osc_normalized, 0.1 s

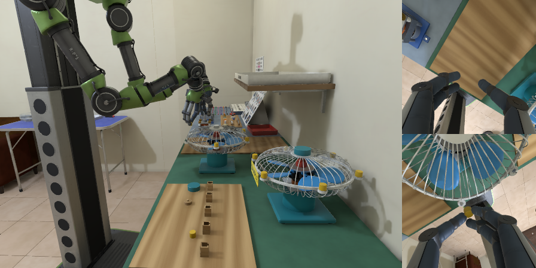R 454 83 193, -26 -6 -96, -28 -95 14, 2, tips 0 -13 145, 12 13 147, -12 1 143. L 466 361 183, 0 0 -100, 65 -76 0, 32, tips 0 25 145, 12 -24 146, -12 -24 146. Base. Camera 764 -911 407, -24 94 -25, 97 24 -3

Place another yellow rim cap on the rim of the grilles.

[0.001, 0.009, -0.010, 0.000, 0.000, 0.000, 1.00, 0.000, 0.000, 0.000, 0.000, 0.000, 0.000, 0.000, 0.000, 0.000, 0.000, 0.000, 0.000, 0.000, 0.000, 0.000, 0.49, 0.000, 0.000, 0.000, 0.000, 0.000, 0.000, 0.000, 0.000, 0.000, 0.000, 0.000, 0.000]
